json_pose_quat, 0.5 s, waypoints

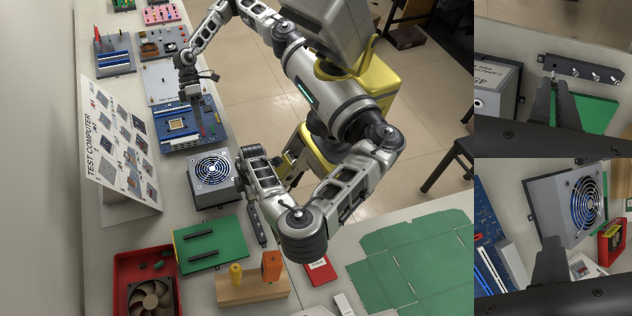R 349 -218 144, 7 70 -71, 7 70 71, 0. L 296 78 84, 0 0 -100, 11 99 0, 8. Base. Camera 536 562 996, -23 -56 -80, -92 39 -1
{"right": {"position": [0.349, -0.218, 0.144], "rotation": [0.019, 0.049, 0.922, 0.383], "gripper": 0.000}, "left": {"position": [0.296, 0.078, 0.084], "rotation": [0.000, 0.054, 0.999, -0.002], "gripper": 0.008}, "base": [0.000, 0.000, 0.000]}

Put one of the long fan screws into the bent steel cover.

{"left": {"position": [0.335, 0.015, 0.153], "rotation": [0.000, 0.055, 0.998, -0.002], "gripper": 0.000}}
